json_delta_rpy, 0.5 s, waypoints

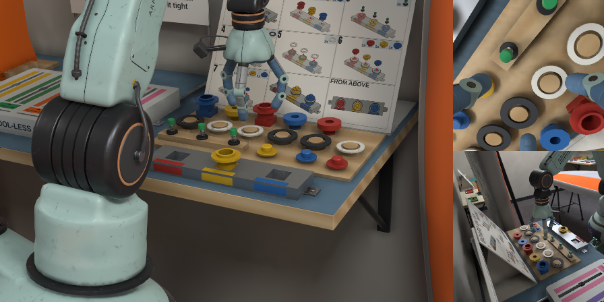R 434 161 934, -1 0 -100, 90 44 -1, 78, tips 0 -47 147, 41 24 147, -41 23 147. Camera -546 -739 1431, 65 64 -41, 69 -72 -4

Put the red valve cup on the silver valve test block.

{"arm": {"position": {"x": 84.6, "y": 36.7, "z": -8.8}, "rotation": {"roll": 0.3, "pitch": -0.7, "yaw": -0.5}, "grip": 0.56, "thumb": {"thumb_x": 0.0, "thumb_y": -0.3, "thumb_z": 0.0}, "index": {"index_x": 0.3, "index_y": 0.3, "index_z": 0.0}, "middle": {"middle_x": -0.4, "middle_y": 0.1, "middle_z": 0.0}}}
